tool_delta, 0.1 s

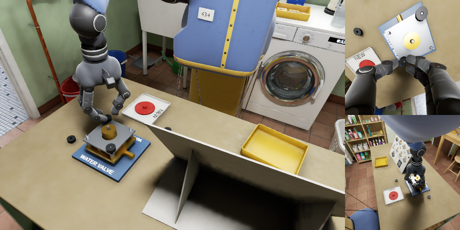R -177 448 517, 0 100 0, -86 0 -51, 19, tips 0 -22 175, 15 19 177, -15 21 177. Camera 552, 2 66 75, 100 -3 0

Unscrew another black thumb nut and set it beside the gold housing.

R499502499500499548502t500499500i500504500m500501500
